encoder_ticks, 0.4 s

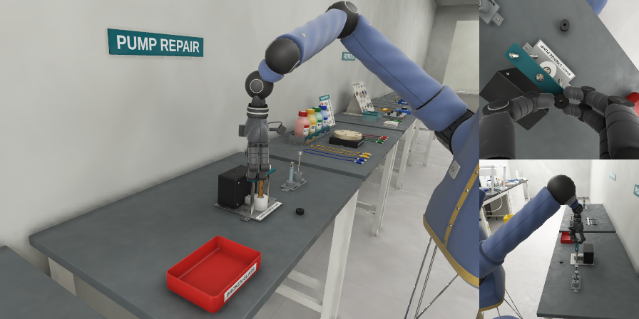R joints 130 9 -118 97 -64 36 67, 736 74 947, 0 0 -100, -33 95 0, 12, tips 0 -18 157, 15 16 159, -15 17 160. Torso joints 463. Camera 622 958 1289, 17 -94 -31, -98 -19 4
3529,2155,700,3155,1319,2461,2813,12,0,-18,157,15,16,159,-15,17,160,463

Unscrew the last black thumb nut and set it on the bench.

3579,2127,626,3163,1413,2496,2303,0,0,1,146,15,1,151,-15,0,151,464
